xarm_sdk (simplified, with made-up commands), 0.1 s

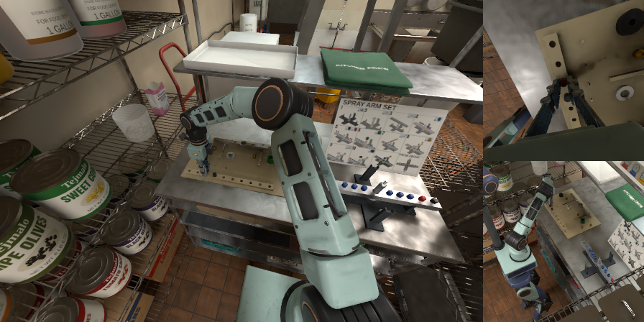R 448 431 44, 0 0 -100, 100 1 0, 18. Base. Camera -4 154 677, 65 16 -75, 24 -97 0
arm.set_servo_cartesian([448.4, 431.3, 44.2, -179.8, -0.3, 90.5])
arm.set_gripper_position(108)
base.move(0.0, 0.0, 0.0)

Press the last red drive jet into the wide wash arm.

arm.set_servo_cartesian([448.5, 430.8, 51.7, -179.8, -0.3, 90.5])
arm.set_gripper_position(0)
